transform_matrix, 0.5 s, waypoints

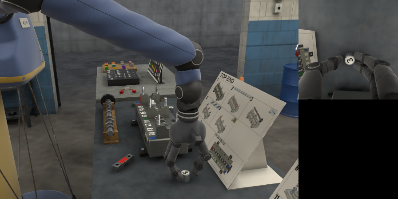R 753 -620 32, 0 0 -100, -100 -5 0, 30, tips 0 -27 176, 15 26 178, -15 25 178. Base. Camera 561 -1335 513, 10 94 -31, 99 -11 -2
matrix: 0.055 -0.998 0.003 0.753 -0.998 -0.055 0.002 -0.620 -0.001 -0.003 -1.000 0.032; gripper: 0.030; thumb: 0.000 -0.027 0.176; index: 0.015 0.026 0.178; middle: -0.015 0.025 0.178
base: 0.000 0.000 0.000

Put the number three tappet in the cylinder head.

matrix: 0.054 -0.999 0.005 0.753 -0.999 -0.054 0.006 -0.620 -0.005 -0.006 -1.000 0.032; gripper: 0.006; thumb: 0.000 -0.015 0.174; index: 0.015 0.014 0.176; middle: -0.015 0.014 0.176
